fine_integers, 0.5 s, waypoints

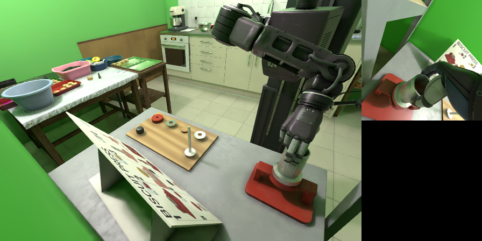R 402 206 1000, 0 0 -100, 99 11 0, 46, tips 12 10 104, 20 68 105, 5 68 105, -8 34 48, -18 34 44. Base. Camera 789 268 1327, -47 -66 -58, -78 62 -7
40193,20585,99972,-20907,-23429,-33,4569,1238,988,10442,1984,6813,10512,531,6822,10542,-793,3447,4789,-1791,3388,4354,0,0,0

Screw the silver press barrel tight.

40208,20520,99944,-22239,-22173,-36,5834,1235,221,10444,2029,7603,10525,548,7611,10549,-793,3447,4888,-1791,3389,4453,-3,-12,-1
